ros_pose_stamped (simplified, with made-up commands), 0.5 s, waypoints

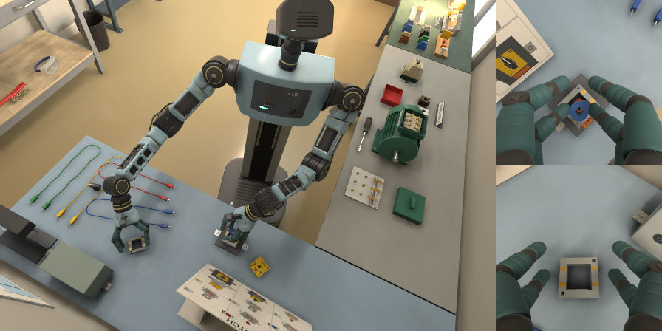R 624 -409 56, 62 35 -71, 49 -87 0, 72, tips 19 -44 131, 19 44 131, -19 44 131, -19 -44 131. L 533 -85 117, 26 -46 -85, -87 -50 0, 19, tips 19 17 131, 19 -18 131, -19 -18 131, -19 18 131. Base. Camera 869 -59 1119, -53 -1 -85, -17 98 10
right_pose: {position: {x: 0.6238, y: -0.4093, z: 0.0560}, orientation: {x: -0.894, y: -0.235, z: -0.370, w: 0.098}}
right_gripper: {position: 0.0718}
right_thumb: {thumb_x: 0.0186, thumb_y: -0.0440, thumb_z: 0.1313}
right_index: {index_x: 0.0186, index_y: 0.0440, index_z: 0.1310}
right_middle: {middle_x: -0.0186, middle_y: 0.0436, middle_z: 0.1311}
right_ring: {ring_x: -0.0186, ring_y: -0.0440, ring_z: 0.1311}
left_pose: {position: {x: 0.5328, y: -0.0845, z: 0.1171}, orientation: {x: 0.832, y: -0.483, z: 0.237, w: 0.136}}
left_gripper: {position: 0.0193}
left_thumb: {thumb_x: 0.0186, thumb_y: 0.0174, thumb_z: 0.1312}
left_index: {index_x: 0.0186, index_y: -0.0181, index_z: 0.1307}
left_middle: {middle_x: -0.0186, middle_y: -0.0181, middle_z: 0.1310}
left_ring: {ring_x: -0.0186, ring_y: 0.0178, ring_z: 0.1314}
base: {forward: 0.0000, left: 0.0000, turn_left: 0.000}

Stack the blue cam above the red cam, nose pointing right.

right_pose: {position: {x: 0.6238, y: -0.4091, z: 0.0562}, orientation: {x: -0.893, y: -0.235, z: -0.370, w: 0.098}}
right_thumb: {thumb_x: 0.0186, thumb_y: -0.0437, thumb_z: 0.1313}
right_index: {index_x: 0.0186, index_y: 0.0435, index_z: 0.1310}
right_middle: {middle_x: -0.0186, middle_y: 0.0439, middle_z: 0.1311}
right_ring: {ring_x: -0.0186, ring_y: -0.0439, ring_z: 0.1311}
left_pose: {position: {x: 0.5326, y: -0.0846, z: 0.1110}, orientation: {x: 0.830, y: -0.487, z: 0.236, w: 0.137}}
left_gripper: {position: 0.0195}
left_index: {index_x: 0.0186, index_y: -0.0182, index_z: 0.1307}
left_middle: {middle_x: -0.0186, middle_y: -0.0141, middle_z: 0.1310}
left_ring: {ring_x: -0.0186, ring_y: 0.0145, ring_z: 0.1305}
